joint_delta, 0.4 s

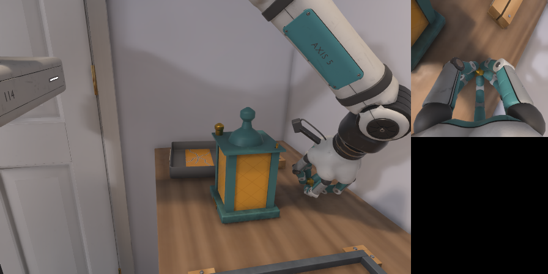R joints 12 71 62 41 62 -19, 717 16 42, 0 59 -81, 96 -24 -17, 16, tips 0 -16 145, 15 -5 146, 9 12 146, -9 15 146, -17 -6 146. Torso joints 768. Base. Camera 369 -463 342, 19 92 -34, 98 -19 1

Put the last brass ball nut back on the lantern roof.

R516542456540547482485t500516490i478506486m490476483r513478484l523512482
